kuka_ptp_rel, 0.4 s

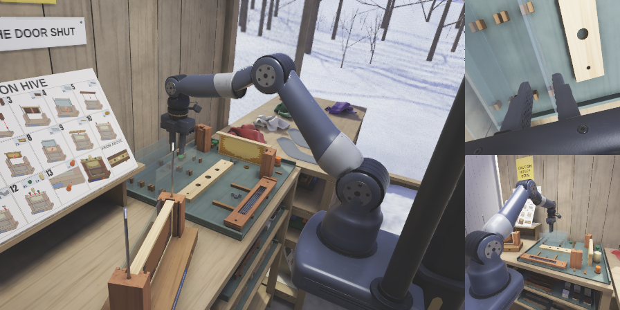R joints 6 57 46 0 78 84, 668 -60 152, 0 0 -100, -100 1 0, 26. Torso joints 556. Base. Camera 80 797 639, 36 -83 -43, -89 -44 9

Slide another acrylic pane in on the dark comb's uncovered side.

PTP_REL {A1 0.00, A2 2.08, A3 1.70, A4 0.00, A5 -3.79, A6 -0.01}
